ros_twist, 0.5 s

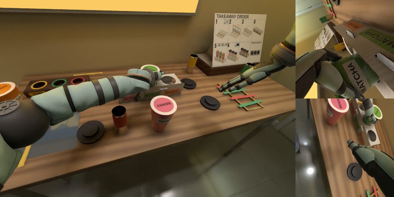R 364 -425 199, -36 -22 -90, 77 48 -43, 25, tips 46 87 62, 23 121 81, 3 129 86. L 667 -205 109, 90 0 -43, 0 100 0, 78, tips 13 7 104, 18 -83 106, 4 -84 106. Base. Head -17 31. Camera 201 -29 430, 68 -25 -69, -29 -96 7

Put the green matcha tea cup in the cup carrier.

right_twist: {linear: {x: 0.000, y: 0.000, z: 0.000}, angular: {x: 0.00, y: 0.00, z: 0.00}}
right_gripper: {position: 0.025}
right_thumb: {thumb_x: 0.000, thumb_y: 0.000, thumb_z: 0.000}
right_index: {index_x: 0.000, index_y: 0.000, index_z: 0.000}
right_middle: {middle_x: 0.000, middle_y: 0.000, middle_z: 0.000}
left_twist: {linear: {x: 0.002, y: -0.001, z: -0.003}, angular: {x: -0.02, y: -0.01, z: -0.02}}
left_gripper: {position: 0.080}
left_thumb: {thumb_x: 0.003, thumb_y: 0.038, thumb_z: -0.007}
left_index: {index_x: 0.003, index_y: -0.030, index_z: -0.004}
left_middle: {middle_x: 0.000, middle_y: -0.028, middle_z: 0.000}
cmd_vel: {linear: {x: 0.000, y: 0.000}, angular: {z: 0.000}}
head: {pan: 0.00, tilt: 0.00}
